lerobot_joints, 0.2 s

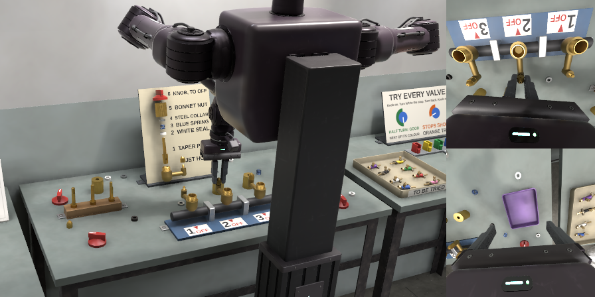R joints 86 78 -103 108 -74 -6 -55, 395 -386 174, 0 0 -100, -10 -100 0, 110. L joints 92 5 -126 107 -55 -9 0, 322 5 98, 0 0 -100, 16 99 0, 16. Torso joints 849. Base. Camera -1121 741 896, 82 -42 -40, -43 -90 6
{"right_j1.pos": 85.9, "right_j2.pos": 77.9, "right_j3.pos": -103.0, "right_j4.pos": 108.1, "right_j5.pos": -74.0, "right_j6.pos": -6.2, "right_j7.pos": -55.0, "right_grip.pos": 100, "left_j1.pos": 91.6, "left_j2.pos": 5.1, "left_j3.pos": -125.9, "left_j4.pos": 107.5, "left_j5.pos": -54.9, "left_j6.pos": -8.9, "left_j7.pos": 0.1, "left_grip.pos": 14, "t1.pos": 848.9, "forward.pos": 0.0, "left.pos": 0.0, "turn_left.pos": 0.0}

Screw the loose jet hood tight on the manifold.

{"right_j1.pos": 85.4, "right_j2.pos": 77.7, "right_j3.pos": -103.4, "right_j4.pos": 107.8, "right_j5.pos": -73.3, "right_j6.pos": -6.5, "right_j7.pos": -55.1, "right_grip.pos": 100, "left_j1.pos": 93.4, "left_j2.pos": 3.3, "left_j3.pos": -128.9, "left_j4.pos": 107.4, "left_j5.pos": -51.6, "left_j6.pos": -7.6, "left_j7.pos": -25.2, "left_grip.pos": 9, "t1.pos": 853.9, "forward.pos": 0.2, "left.pos": 0.2, "turn_left.pos": 0.0}
